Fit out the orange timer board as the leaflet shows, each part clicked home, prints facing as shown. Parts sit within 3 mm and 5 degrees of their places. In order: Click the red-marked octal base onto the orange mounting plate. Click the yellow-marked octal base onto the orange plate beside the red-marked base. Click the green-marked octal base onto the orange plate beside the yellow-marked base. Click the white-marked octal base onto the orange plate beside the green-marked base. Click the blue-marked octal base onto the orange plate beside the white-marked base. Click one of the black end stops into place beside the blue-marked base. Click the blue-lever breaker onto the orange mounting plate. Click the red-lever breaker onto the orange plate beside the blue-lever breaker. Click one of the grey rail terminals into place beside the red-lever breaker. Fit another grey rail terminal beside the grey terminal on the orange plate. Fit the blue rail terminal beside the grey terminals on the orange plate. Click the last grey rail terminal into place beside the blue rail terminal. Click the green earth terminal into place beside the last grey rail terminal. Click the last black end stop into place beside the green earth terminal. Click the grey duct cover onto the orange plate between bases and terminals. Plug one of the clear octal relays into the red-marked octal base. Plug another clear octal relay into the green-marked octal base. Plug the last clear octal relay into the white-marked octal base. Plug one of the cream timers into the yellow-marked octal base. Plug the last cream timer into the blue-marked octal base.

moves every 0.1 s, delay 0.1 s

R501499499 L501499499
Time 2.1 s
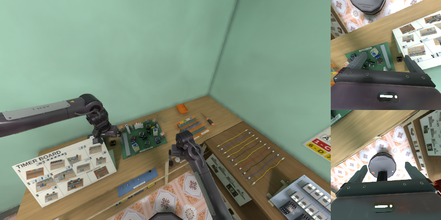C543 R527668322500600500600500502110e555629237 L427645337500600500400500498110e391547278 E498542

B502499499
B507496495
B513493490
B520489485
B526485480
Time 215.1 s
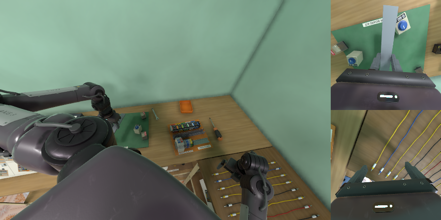C548 R587666279500600500572500431110e548627199 L433652347500600500405500531029e394548293 E543548

L555499499500514500500
L556499499500514499500
L555499498500515499500
L554499498500515500500
L555499498500515500500
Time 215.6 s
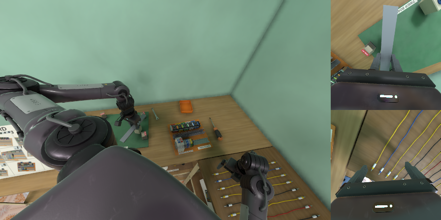C548 R587666279500600500572500431110e547627199 L463652347500600500417500556029e403551312 E543548

L555499499500515500500
L555499499500515500500
L555499499500514499500
L555499498500514499500e544504535
L555499498501515500500
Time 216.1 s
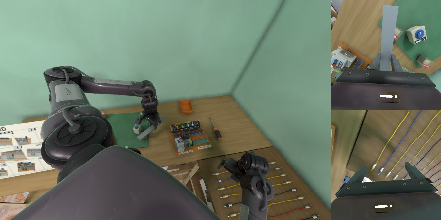C548 R587666279500600500572500431110e547627199 L493652346500600500436500577029e424555332 E543548

L555498499501515500500
L555499498500515500500
L555499499500515499500
L554499498500514500500
L554499498500514500500
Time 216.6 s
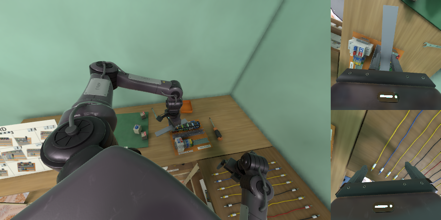C548 R587666279500600500572500431110e547627199 L520652346500600500457500590029e452557343 E543548

L555500498500515499500
L551507499501515499500
L545515499501513500500e551505497
L527523499501508500500
L510525499
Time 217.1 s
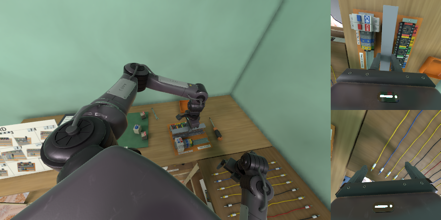C548 R586666279500600500572500431110e546627199 L545660346499600500481500598029e477560343 E543548

L500520499
L498513499
L499507499
L500504499
L500501499
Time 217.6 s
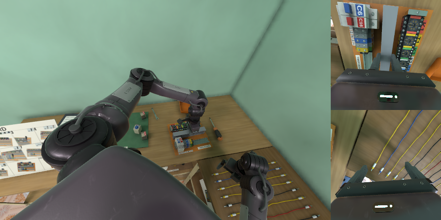C548 R587666279500600500572500431110e547627199 L545666346500600500480500598029e479564343 E543548

hold
L499500499
hold
hold
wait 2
L500501499
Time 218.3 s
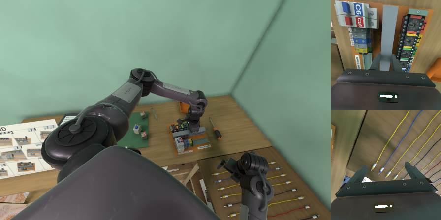C548 R587666279500600500572500431110e547627199 L545666346500600500480500598029e479564343 E543548

L500504500
L500504499
L500503499
L500501498
L500500497
